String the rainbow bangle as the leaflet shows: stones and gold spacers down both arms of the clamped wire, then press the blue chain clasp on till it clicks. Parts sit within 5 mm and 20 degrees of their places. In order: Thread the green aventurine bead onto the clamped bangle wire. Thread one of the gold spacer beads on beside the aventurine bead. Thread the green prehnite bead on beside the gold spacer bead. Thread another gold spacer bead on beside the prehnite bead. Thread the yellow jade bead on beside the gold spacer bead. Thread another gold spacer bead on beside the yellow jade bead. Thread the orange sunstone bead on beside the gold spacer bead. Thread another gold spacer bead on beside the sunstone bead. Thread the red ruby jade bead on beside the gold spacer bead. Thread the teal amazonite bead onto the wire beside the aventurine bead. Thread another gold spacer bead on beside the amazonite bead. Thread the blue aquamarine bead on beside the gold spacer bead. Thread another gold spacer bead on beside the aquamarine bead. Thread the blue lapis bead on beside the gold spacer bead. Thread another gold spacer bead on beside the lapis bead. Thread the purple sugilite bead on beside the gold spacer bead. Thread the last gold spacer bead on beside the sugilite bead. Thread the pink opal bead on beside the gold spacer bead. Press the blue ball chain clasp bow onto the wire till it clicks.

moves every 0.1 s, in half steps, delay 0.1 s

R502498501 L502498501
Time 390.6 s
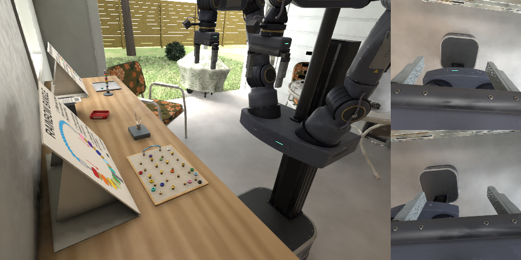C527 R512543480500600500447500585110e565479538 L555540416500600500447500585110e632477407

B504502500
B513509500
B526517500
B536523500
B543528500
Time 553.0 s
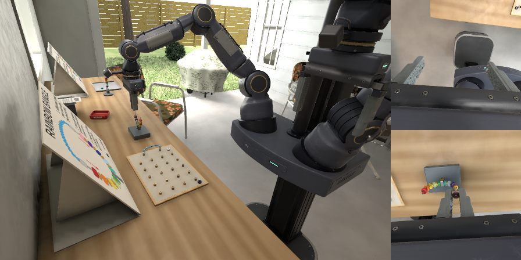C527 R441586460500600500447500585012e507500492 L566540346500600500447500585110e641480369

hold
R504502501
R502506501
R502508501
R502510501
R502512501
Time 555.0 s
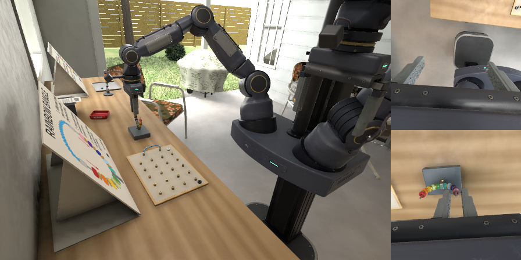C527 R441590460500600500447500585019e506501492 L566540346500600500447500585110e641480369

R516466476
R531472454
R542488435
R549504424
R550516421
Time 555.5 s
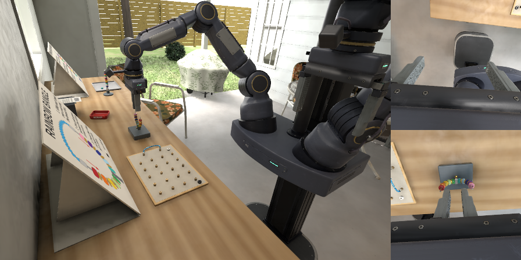C527 R448584448500600500447500585019e509497487 L566540346500600500447500585110e641480369

R551522419498498499500
R550528421
R547532422
R542536430
R538538440e485516466
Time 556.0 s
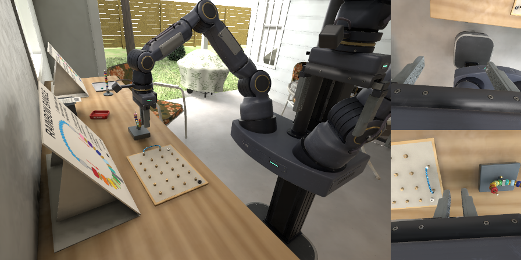C527 R461592426500600500446500584019e507498477 L566540346500600500447500585110e641480369

R531536454e485516473
R521532467e488514476
R513524484e491512486
R507516494
R503506499
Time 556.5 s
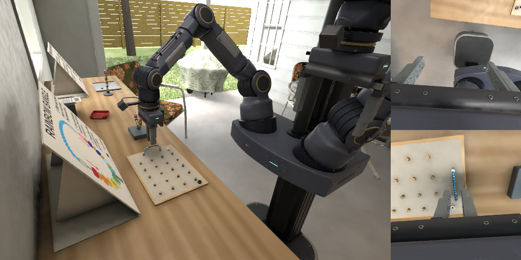C527 R466601416500600500446500584019e504502472 L566540346500600500447500585110e641480369

hold
hold
R499506502
R499512502
R500514500500498500500
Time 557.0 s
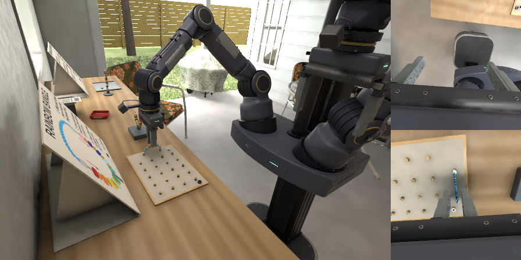C527 R466603416500600500446500584019e503502472 L566540346500600500447500585110e641480369

R502512501
R501508503
R501504503
hold
hold
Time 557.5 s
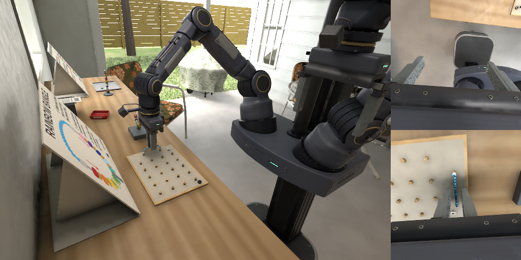C527 R466605416501600500445500584019e503503471 L566540346500600500447500585110e641480369

R502498501499500502481
hold
hold
hold
hold
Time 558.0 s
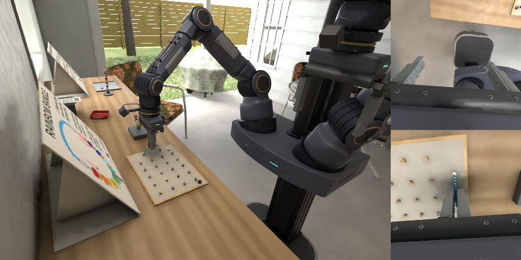C527 R466605416500600500445500584004e503503471 L566540346500600500447500585110e641480369

hold
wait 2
R502486501
R502474501500498500500
R500466504500486500500
R496462509500470500500
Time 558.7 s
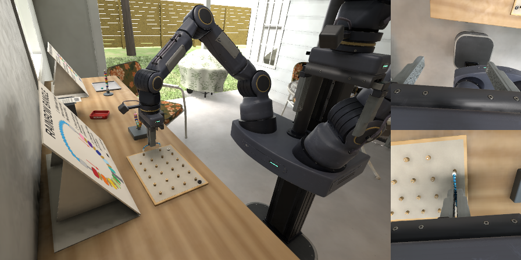C527 R466600417500600500442500581004e504501472 L566540346500600500447500585110e641480369

R492460516500464500500
R488460525500464500500
R486464531500464500500
R483468534502464501500
R480470535502464501500
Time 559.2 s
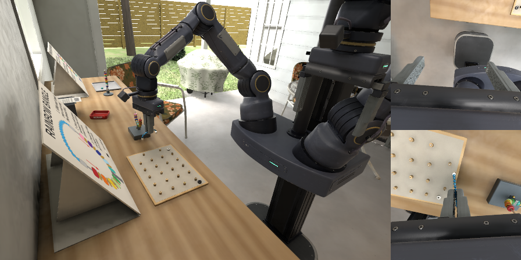C527 R462591423500600500417500556004e507499479 L566540346500600500447500585110e641480369

R480472540500464500500
R480476541500462500500
R478478541500464500500
R478480541500464500500
R480482541500464500500
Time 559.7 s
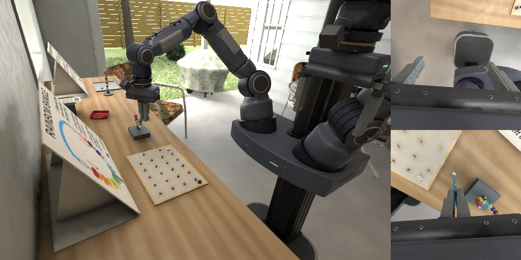C527 R457585433500600500404500528004e508498485 L566540346500600500447500585110e641480369

R479484543500464500500
R477486543500464500500
R477488543500464500500
R477490543502462501500
R480494541502462501500
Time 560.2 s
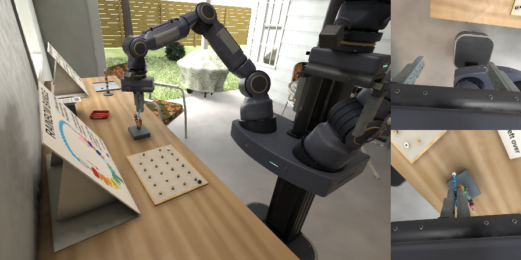C527 R450581446500600500401500490004e508499493 L566540346500600500447500585110e641480369

R481498538500464500500e493512523
R484502530500464500500
R489506524500464500500
R495506513500464500500
R500504504499466502500
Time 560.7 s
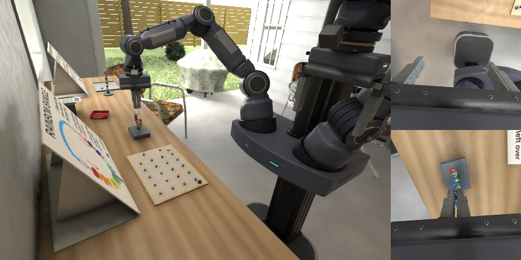C527 R446582453501600500410501456004e507502497 L566540346500600500447500585110e641480369

R502502501499478502500
hold
hold
R502502501
R502506501
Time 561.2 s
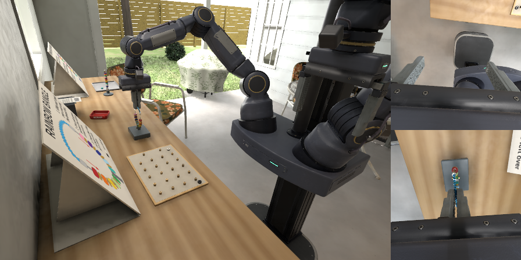C527 R445583453500600500415500448004e506502498 L566540346500600500447500585110e641480369

R502508501
R502508501
R502508501
R502506501
hold
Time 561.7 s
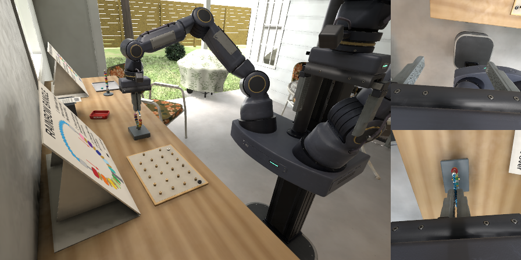C527 R445585453500600500415500448004e506503498 L566540346500600500447500585110e641480369

hold
R502504501
R502510501
R502514501
R502516501
hold
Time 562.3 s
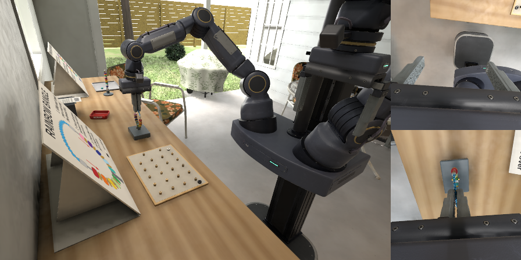C527 R445586453499600500415499448004e505503498 L566540346500600500447500585110e641480369

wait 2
R502508501
R502502501
R502498501
R502494501
hold
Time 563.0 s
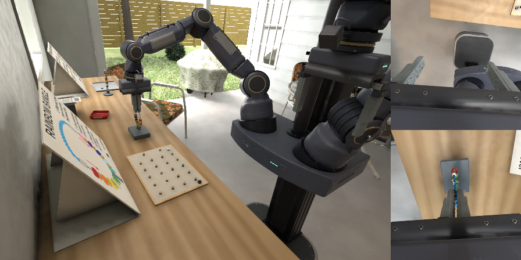C527 R445586453500600500415500448004e506503498 L566540346500600500447500585110e641480369

hold
R502496501
R502498501500500500518
hold
hold
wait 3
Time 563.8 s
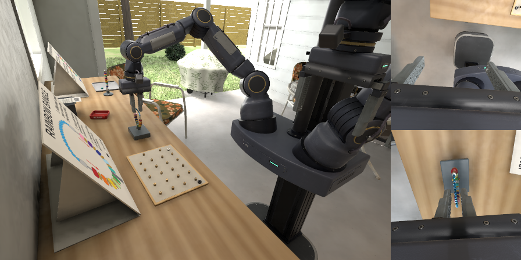C527 R445586453500600500415500448022e506503498 L566540346500600500447500585110e641480369

R503496499
R503482499
R506464502500500500540
R516448508500500500540
R528436517500500500540
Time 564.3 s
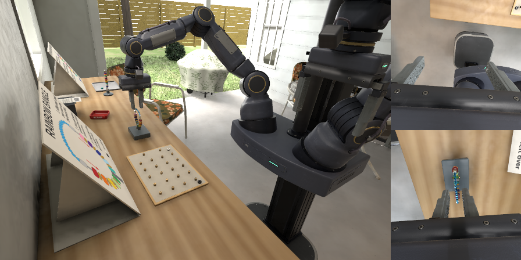C527 R447579454500600500415500448022e509500498 L566540346500600500447500585110e641480369

R541438527500500500540
R552444533500500500540
R550458530500500500540
R542470525500500500540
R528482517501500498540
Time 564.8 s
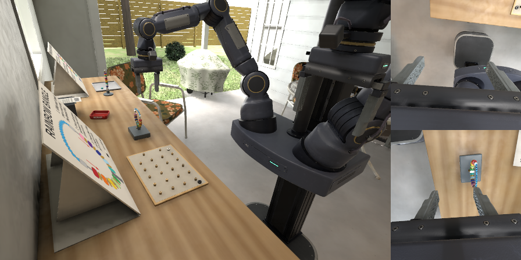C527 R458566461499600500415499448070e523490502 L566540346500600500447500585110e641480369

R517490511501500498540
hold
hold
hold
hold
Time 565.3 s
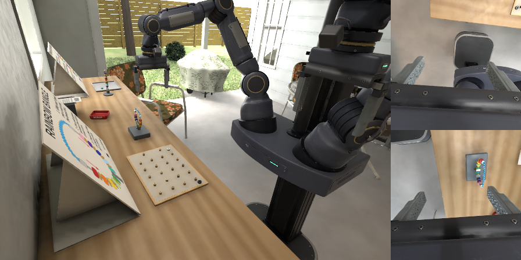C527 R460565462500600500415500448110e525489503 L566540346500600500447500585110e641480369

hold
hold
hold
hold
hold
